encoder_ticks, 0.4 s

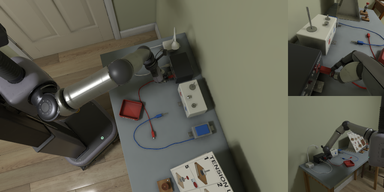R joints 114 24 22 88 90 64 24, 542 -298 43, 56 -23 -79, -64 -72 -25, 0, tips 9 35 104, 13 48 105, 6 37 55, -8 35 50. Torso joints 740. Base. Camera 166 -579 1154, 19 25 -95, 71 -70 -4
3348,2322,2294,3053,3076,2774,2317,0,9,35,104,13,48,105,6,37,55,-8,35,50,740,0,0,2048

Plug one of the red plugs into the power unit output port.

3328,2318,2300,3009,3082,2770,2290,0,13,40,102,15,40,103,6,36,57,-8,35,51,740,0,0,2048
